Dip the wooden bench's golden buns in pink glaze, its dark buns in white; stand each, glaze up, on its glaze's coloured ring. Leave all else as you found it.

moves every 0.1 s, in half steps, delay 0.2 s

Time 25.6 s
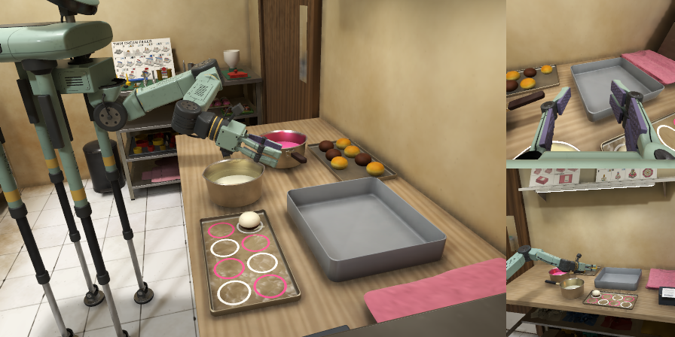C526 R513595479591539487487497401067e458564577

R567500605497492507500e480502585
R564500600497492505500e478502576
R564500602497492505500e477506570
R564502602497492507500
R564500602497492507500
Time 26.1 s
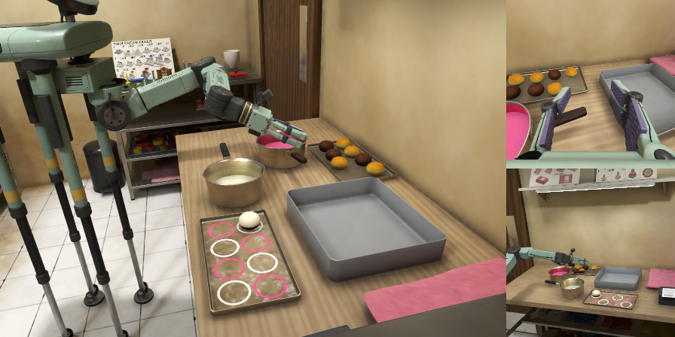C526 R533595510589545494496494400067e453566598

R567500603497490507500
R565500604497490507500
R565500606497492507500e479504539
R565500604497492505500
R564500602497492505500
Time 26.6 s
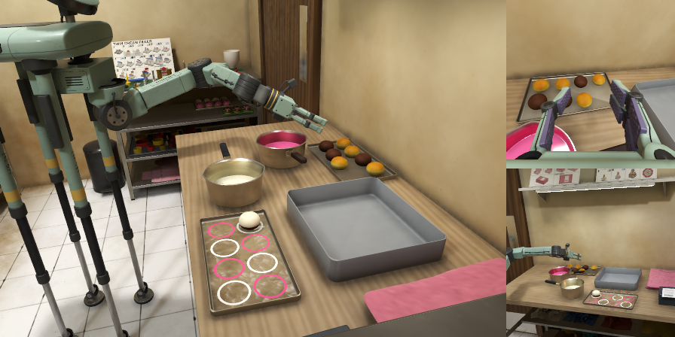C526 R551595538586550500505491400067e447568612

R565504604497492505500
R564514602497492505500
R564532600497492505500
R555564587499494504500e502532508
R547588573498494502500
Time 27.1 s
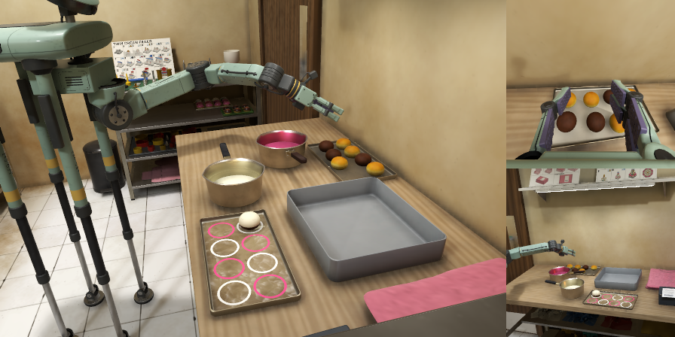C526 R567599563584554504512489401067e445573616

R532580549
R518558529500498500500
R506526509
R500510502
hold
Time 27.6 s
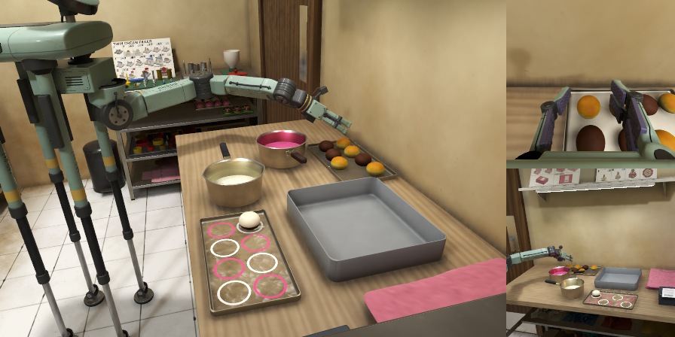C526 R575615575583556506515489402067e446582617

hold
hold
R504514497500504500500
R508532498500508500500
R510542498500512500500
